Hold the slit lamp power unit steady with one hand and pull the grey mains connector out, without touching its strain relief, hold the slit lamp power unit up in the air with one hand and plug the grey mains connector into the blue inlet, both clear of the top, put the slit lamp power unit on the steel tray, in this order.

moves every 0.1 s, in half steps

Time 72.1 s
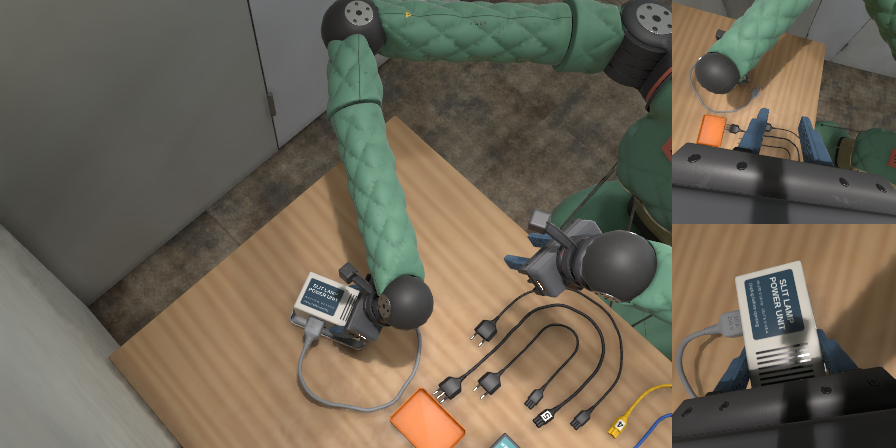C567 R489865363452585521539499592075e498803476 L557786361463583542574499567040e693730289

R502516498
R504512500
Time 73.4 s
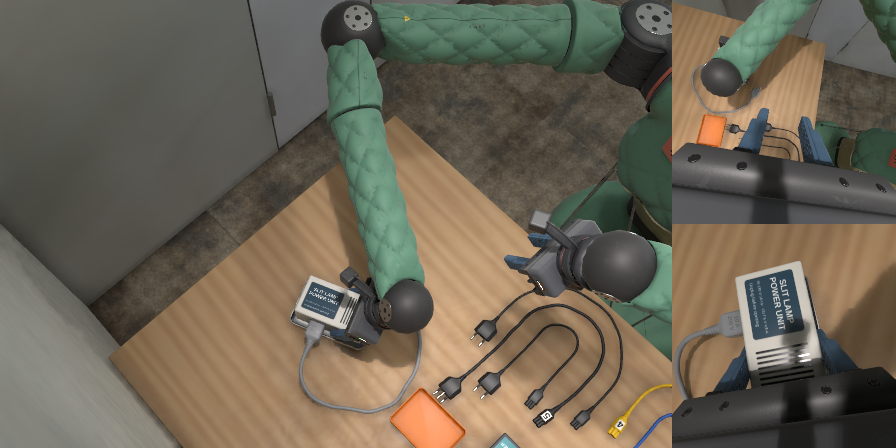C567 R489869363451585521539500592076e498806476 L557786361463583542574499567040e693730289

R502502500
hold
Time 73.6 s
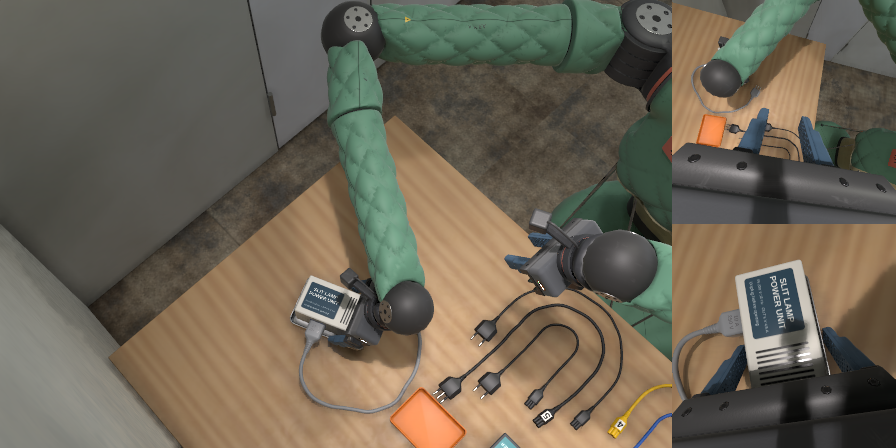C567 R489870363451585522539499592096e498806475 L557786361463583542574499567040e693730289

hold
hold
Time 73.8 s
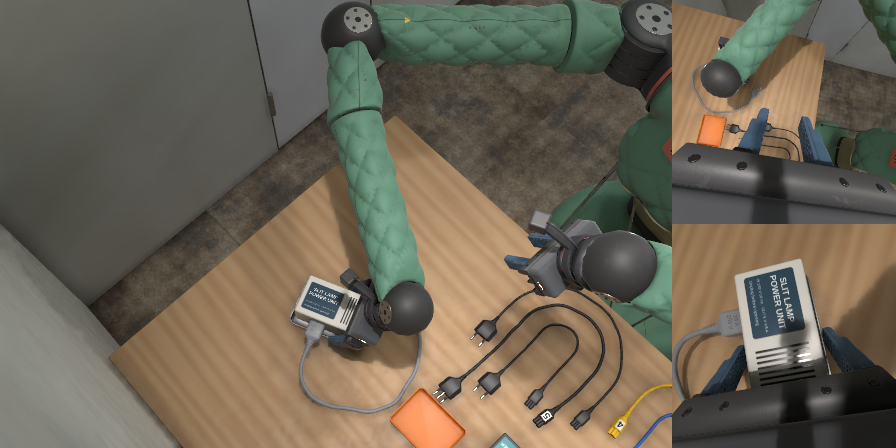C567 R489870363451585522539499592096e498806475 L557786361463583542574499567040e693730289

R504492500
R508484499
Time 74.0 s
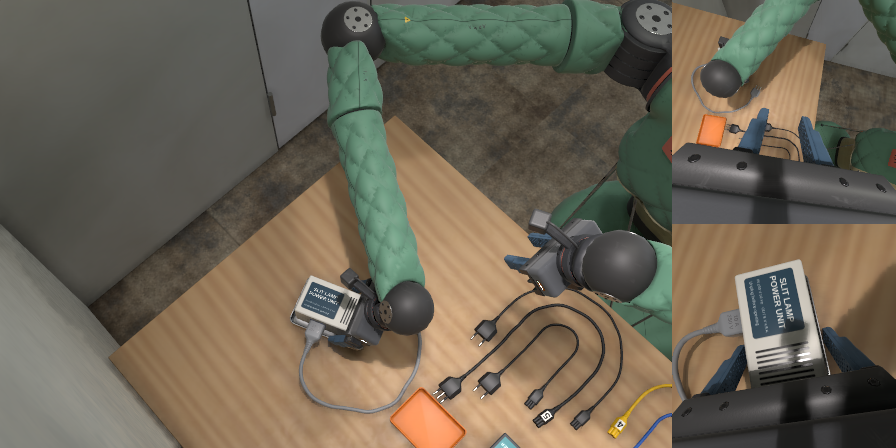C567 R489869363451585522539499592096e498806475 L557786361463583542574499567040e693730289

R513472495
R521456492
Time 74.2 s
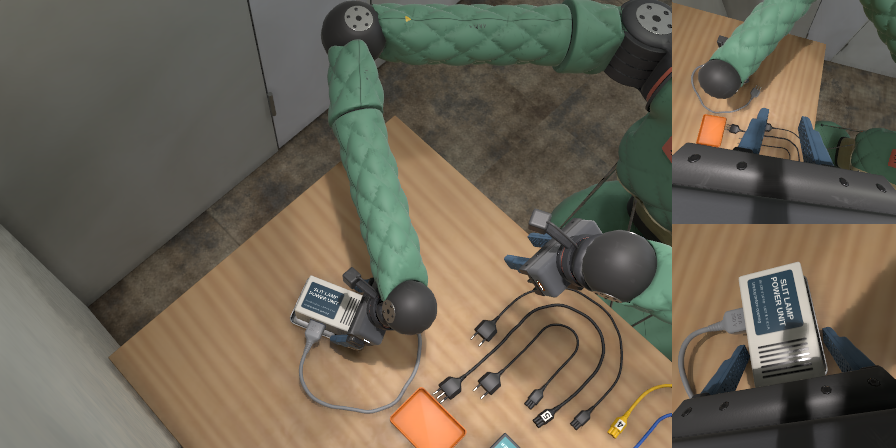C567 R490866362451585522539499592096e498805474 L557786361463583542574499567040e693730289

R529440489e510450479
R533428487e517428476
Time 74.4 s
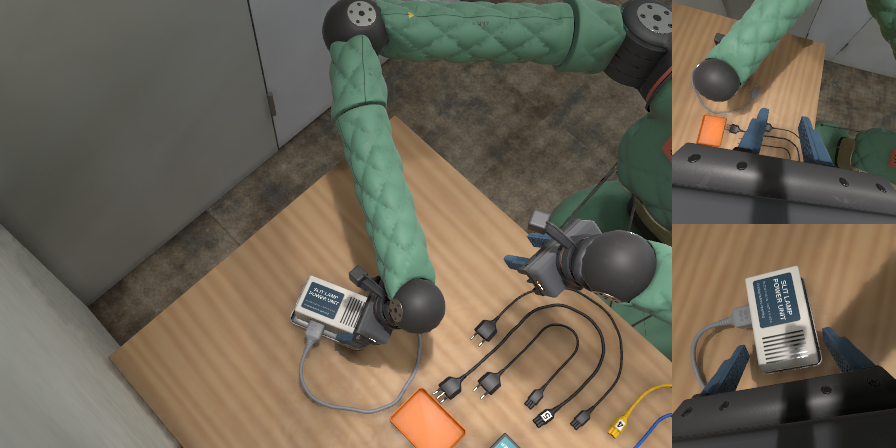C567 R493859361451585521539499592096e499800473 L556786361463583542574499567040e693730289

R533416487e525410474
R533414487e526416477
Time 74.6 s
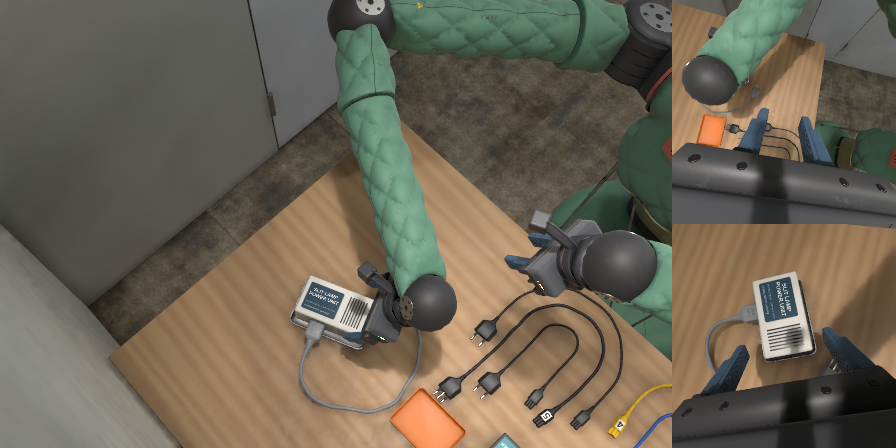C567 R497851360451584522539499592096e502790471 L557786361463583542574499567040e693730289

R529418489e528420477
R523442492e524440480
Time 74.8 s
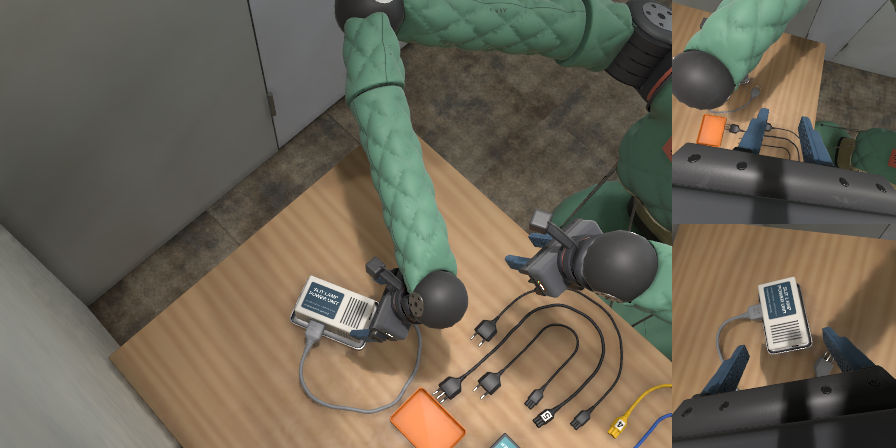C567 R500843358451584522539499592096e505780470 L557786361463583542574499567040e693730289

R513462495e514468485
R506484501
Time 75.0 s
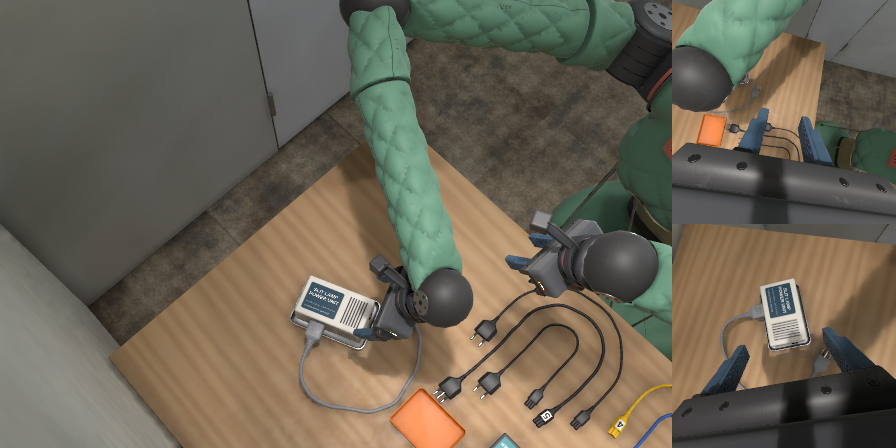C567 R501840358451585522539499592096e507776469 L557786361463583542574499567040e693731289

hold
hold
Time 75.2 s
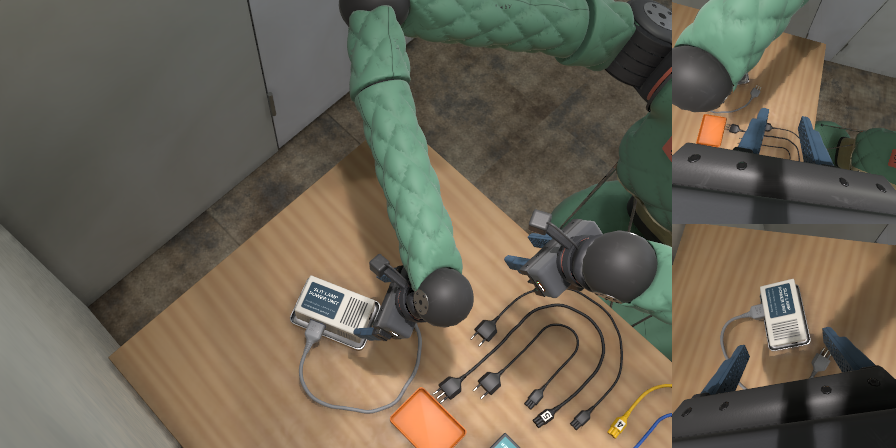C567 R501840358451585522539499592096e507775469 L557786361463583542574499567040e693730289

hold
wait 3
R500498502
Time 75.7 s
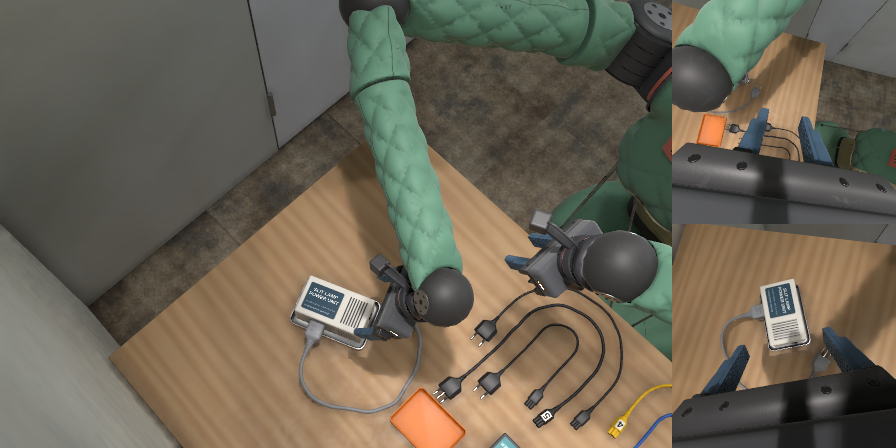C567 R501840358451585522539499592096e507775469 L557786361463583542574499567040e693730289

hold
hold
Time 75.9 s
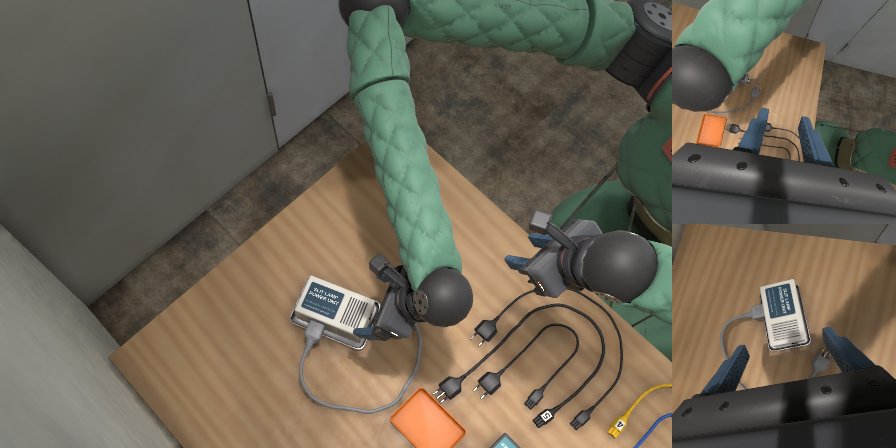C567 R501840358451585522539499592096e507775470 L557786361463583542574499567040e693730289

hold
hold
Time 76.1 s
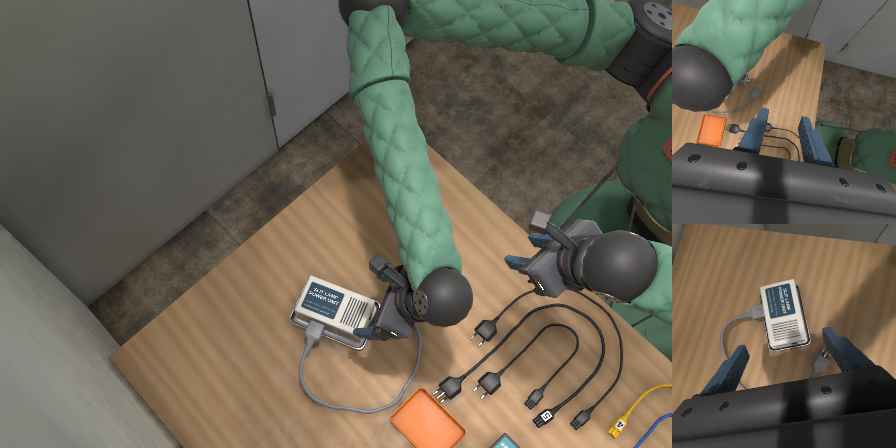C567 R501840358451585522539499592096e507775470 L557786361463583542574499567040e693730289

hold
hold
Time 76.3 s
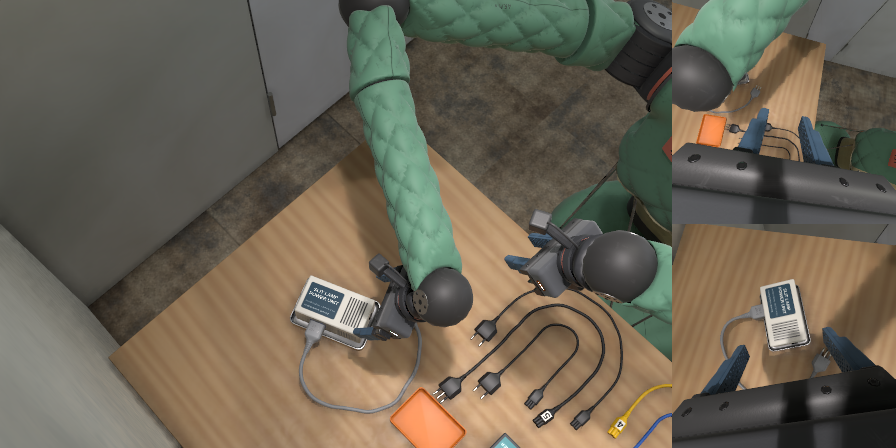C567 R501840358451585522539499592096e507775470 L557786361463583542574499567040e693730289

hold
hold
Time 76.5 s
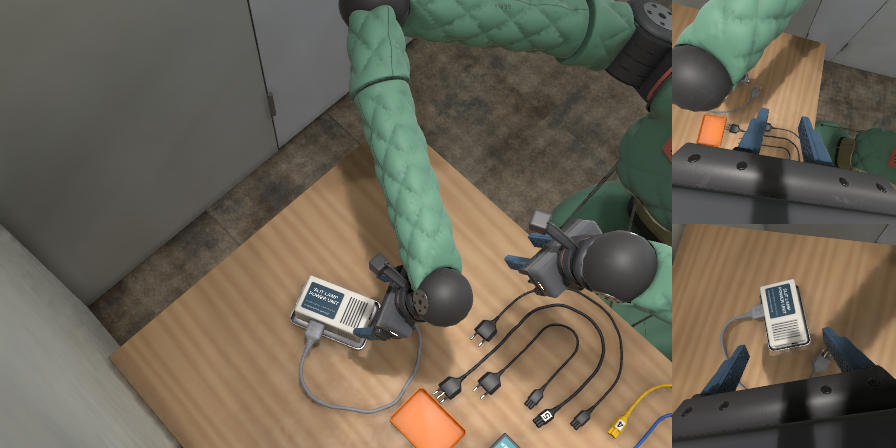C567 R501840358451585522539499592096e507775470 L557786361463583542574499567040e693730289

done
